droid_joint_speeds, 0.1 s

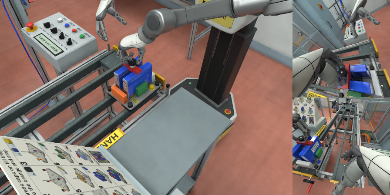R joints 44 65 -22 105 -97 82 -127, 564 -229 173, -26 46 -85, 96 -1 -29, 104, tips 9 -10 133, 25 112 135, 7 113 135, -11 113 131. L joints 115 49 -111 111 90 -26 34, 643 3 189, 0 0 -100, -58 81 0, 28, tips 15 -27 134, 26 -71 135, 7 -72 136, -11 -43 71. Torso joints 701. Base. Camera 1049 573 815, -41 -48 -78, -77 64 0

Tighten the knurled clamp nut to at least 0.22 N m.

[0.00, 0.00, 0.00, 0.00, 0.00, 0.00, 0.00, 0.00, 0.000, 0.000, 0.000, 0.000, 0.000, 0.000, 0.000, 0.000, 0.000, 0.000, 0.000, 0.000, 0.00, 0.00, 0.00, 0.00, 0.00, 0.00, 0.00, 0.88, -0.010, 0.046, 0.001, 0.000, 0.021, 0.000, 0.000, 0.000, 0.000, 0.000, 0.000, 0.000, 0.000, 0.000, 0.000, 0.00]
